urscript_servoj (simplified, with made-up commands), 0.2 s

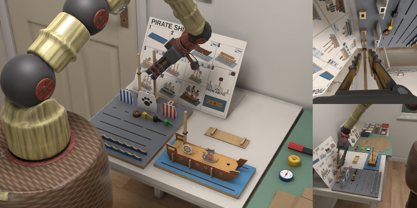R joints -3 64 3 77 50 56 -136, 700 208 147, -13 63 -77, -98 -20 0, 24. Torso joints 410. Base. Camera -508 -922 1207, 59 55 -59, 67 -74 -2
servoj([-0.0455, 1.1182, 0.0512, 1.3424, 0.8723, 0.9759, -2.3665])
rq_move(208)
set_torso([0.410])
set_base([0.000, 0.000, 0.0000])

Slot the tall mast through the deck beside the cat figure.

rq_move(255)
set_base([0.000, 0.000, 0.0001])
